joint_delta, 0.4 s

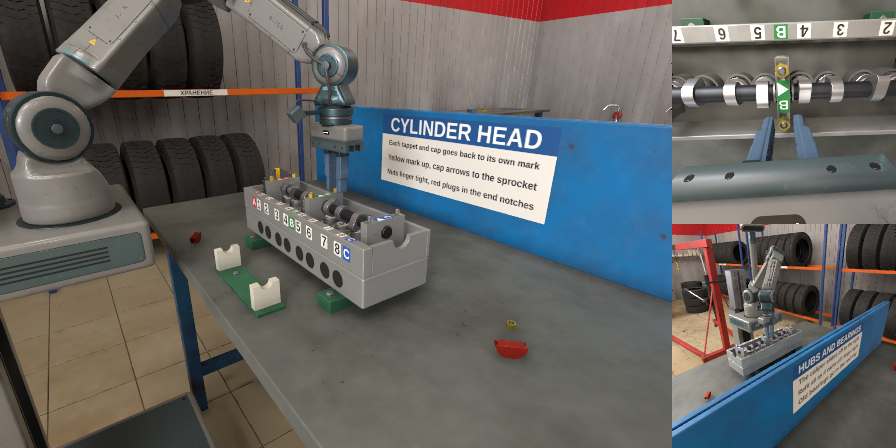R joints -10 40 -50 103 38 55 120, 512 -223 966, 1 1 -100, -6 100 1, 22. Torso joints 544. Base. Camera 79 -841 1156, 54 77 -34, 82 -57 -1

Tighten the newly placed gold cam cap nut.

R535477556500448478297505 B500500500
